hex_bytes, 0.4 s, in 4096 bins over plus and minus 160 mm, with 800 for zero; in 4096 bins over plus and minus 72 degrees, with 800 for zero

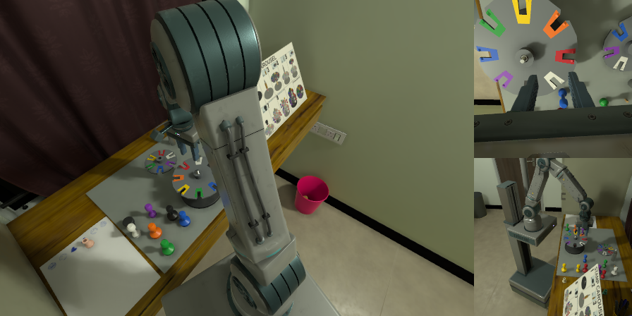R -157 536 489, 1 100 0, -85 1 52, 42. Base. Camera 697, 0 75 66, 100 0 0

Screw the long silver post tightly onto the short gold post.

57EC138377F67FA3699E1800800800
